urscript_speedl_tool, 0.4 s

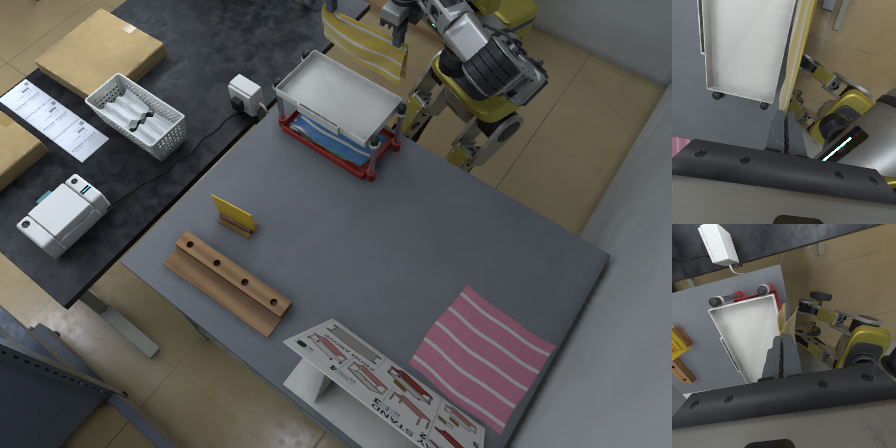R -16 895 1051, 0 100 0, 59 0 81, 2. L 142 895 936, 0 100 0, 59 0 81, 3. Base. Camera 1236, -1 89 45, 100 1 0

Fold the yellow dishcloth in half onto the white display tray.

speedl(in_tool([0.000, 0.000, 0.000, 0.00, 0.00, 0.00]), a=5) # right
rq_move(255) # right
speedl(in_tool([0.000, 0.000, 0.000, 0.00, 0.00, 0.00]), a=5) # left
rq_move(242) # left
set_base([0.000, 0.000, 0.000])
